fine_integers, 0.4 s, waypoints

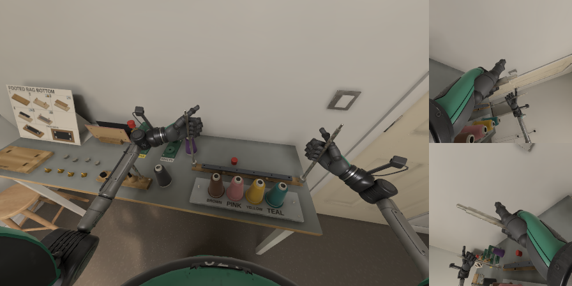R 458 -287 236, 18 97 18, 98 -16 -10, 0, tips 65 96 79, 22 48 69, 5 48 66, -12 46 62, -29 45 58. L 476 71 285, -30 -94 18, -94 33 12, 0, tips 64 -96 79, 22 -48 68, 5 -48 66, -12 -46 61, -29 -45 58. Base. Head 4 44. Camera 90 5 596, 71 5 -71, 7 -100 0
45756,-28669,23618,-12315,-9176,-13498,0,6508,9559,7893,2202,4797,6948,483,4811,6590,-1219,4625,6172,-2898,4495,5758,47649,7131,28473,9280,-11279,9402,0,6417,-9599,7929,2212,-4752,6796,479,-4791,6582,-1204,-4628,6142,-2910,-4500,5766,0,0,0,693,7676

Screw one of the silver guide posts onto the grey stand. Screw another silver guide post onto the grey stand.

39304,-25517,24340,-11908,-9443,-13110,0,6378,9633,7942,2217,4868,6725,488,4852,6330,-1220,4659,6017,-2898,4500,5698,41156,5659,29181,9559,-11087,9719,0,6401,-9600,7949,2254,-4708,6483,485,-4835,6319,-1206,-4664,5994,-2910,-4508,5723,-16,-2,0,693,7672
